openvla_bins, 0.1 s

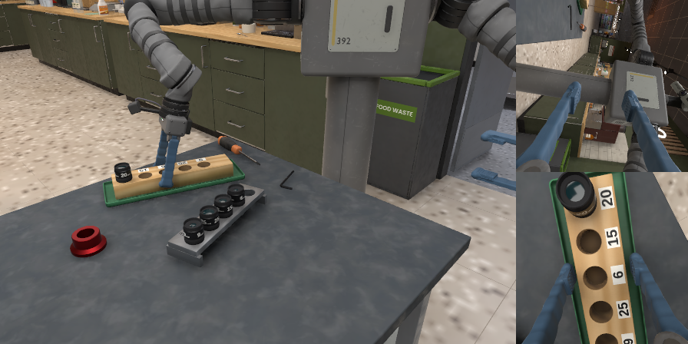R -242 3 983, -25 91 34, -38 -42 82, 83. L 447 -31 753, -68 -32 66, -3 -89 -46, 64. Camera 1281, -1 -89 -46

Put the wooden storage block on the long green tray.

128 124 127 128 128 128 171 128 128 128 128 128 128 132
